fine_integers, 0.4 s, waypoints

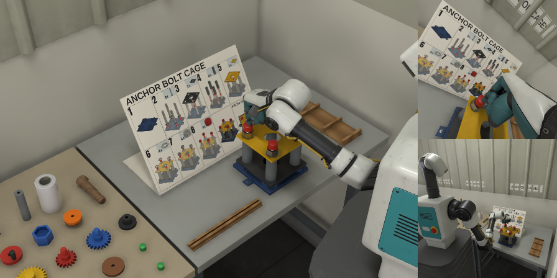R 539 -339 181, 21 -5 -98, 90 -38 21, 0, tips 21 44 80, 17 48 124, 6 44 75, -10 40 66, -22 38 59. Base. Camera -102 768 1237, 44 -61 -66, -83 -56 -2
53896,-33892,18122,24786,16473,2286,0,2109,4382,8047,1718,4792,12443,632,4352,7479,-1024,4015,6577,-2199,3832,5942,0,0,0

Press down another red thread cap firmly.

53242,-34012,16711,24969,16589,1966,0,2129,4371,8010,1673,4952,12435,651,4402,7532,-1024,4017,6569,-2186,3835,5931,-7,10,-1
